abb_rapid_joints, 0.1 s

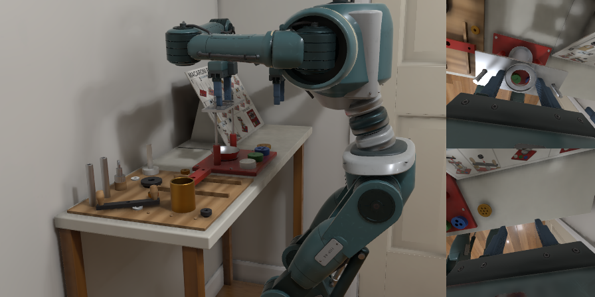R joints 111 96 -112 134 -93 91 -145, 287 -371 151, 0 0 -100, 5 -100 0, 59. L joints 92 4 -85 93 -87 94 -90, 381 -69 199, -1 -1 -100, 0 -100 1, 67. Torso joints 354. Base. Camera -170 1353 455, 35 -90 -26, -93 -36 -3
T_ROB_R: MoveAbsJ [111.2,96.4,-112.1,134.0,-92.6,90.9,-144.8], vmax, fine, tool0;
T_ROB_R: g_MoveTo 58.8;
T_ROB_L: MoveAbsJ [91.8,4.2,-85.1,93.5,-87.1,94.2,-90.3], vmax, fine, tool0;
T_ROB_L: g_MoveTo 66.8;
Set_torso [353.6];
Set_base [0.0,0.0,0.0];

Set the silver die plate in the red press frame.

T_ROB_R: g_MoveTo 59.3;
T_ROB_L: MoveAbsJ [89.3,3.8,-88.2,93.9,-90.5,91.8,-89.6], vmax, fine, tool0;
T_ROB_L: g_MoveTo 56.7;
Set_base [0.0,0.1,0.0];
